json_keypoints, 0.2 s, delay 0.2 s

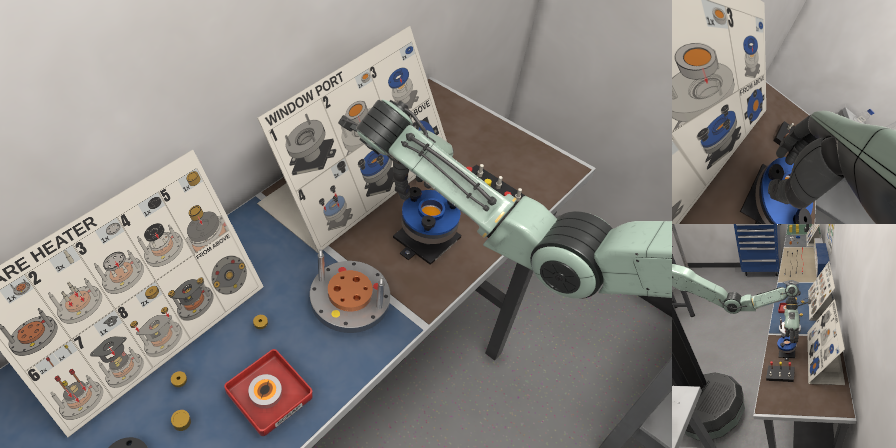R 744 104 1005, 0 0 -100, 20 -98 0, 36, tips 20 29 149, 30 84 150, 8 84 150, -13 48 80. Camera 90 686 1899, 55 -34 -76, -53 -85 0
{"arm": {"points": [744.7, 104.0, 1124.5, 738.6, 131.6, 1004.6, 749.7, 76.7, 1004.5], "thumb": [19.5, 28.7, 149.0], "index": [30.3, 83.9, 149.9], "middle": [8.2, 83.9, 149.8], "ring": [-13.3, 48.2, 79.6]}}

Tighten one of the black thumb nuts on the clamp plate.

{"arm": {"points": [744.0, 105.0, 1131.2, 731.8, 129.8, 1011.1, 755.6, 79.1, 1011.3], "thumb": [19.4, 28.9, 149.1], "index": [30.3, 84.0, 149.8], "middle": [8.2, 83.8, 150.1], "ring": [-13.3, 48.4, 79.7]}}
